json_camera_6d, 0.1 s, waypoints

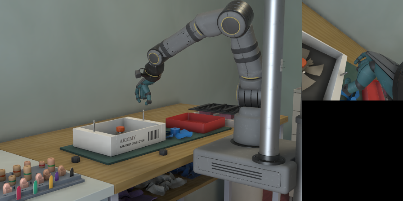R -30 15 1530, 1 99 16, -44 -14 89, 31, tips 12 9 91, 13 69 92, 5 37 62. Base. Camera 385, -1 -99 -15
{"arm": {"position": [-0.030, 0.015, 1.530], "rotation": [-0.897, 0.076, -0.435, -0.442, -0.139, 0.886], "gripper": 0.031, "thumb": [0.012, 0.009, 0.091], "index": [0.013, 0.069, 0.092], "middle": [0.005, 0.037, 0.062]}, "base": [0.000, 0.000, 0.000]}

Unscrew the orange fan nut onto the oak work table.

{"arm": {"position": [-0.081, 0.027, 1.473], "rotation": [-0.900, 0.073, -0.430, -0.436, -0.138, 0.889], "gripper": 0.031, "thumb": [0.013, 0.009, 0.091], "index": [0.013, 0.069, 0.092], "middle": [0.005, 0.037, 0.062]}, "base": [0.000, 0.000, 0.000]}
